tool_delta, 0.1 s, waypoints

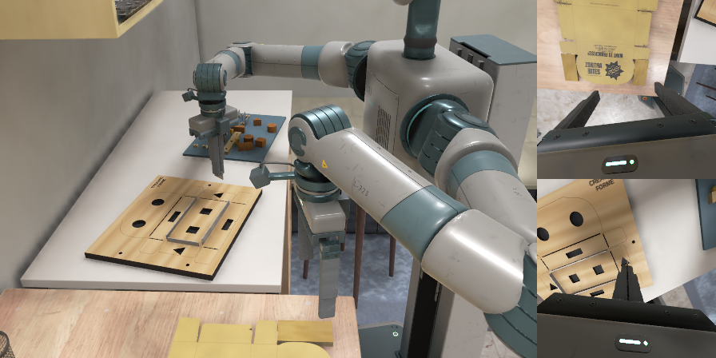R -154 666 1211, 0 100 0, 70 0 71, 1. L 62 554 633, 0 100 0, -16 0 99, 128. Base. Camera 761, -1 50 87, 100 3 0

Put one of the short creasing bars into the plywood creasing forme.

R435432500500500478499 L500500500500500500500 B499500500
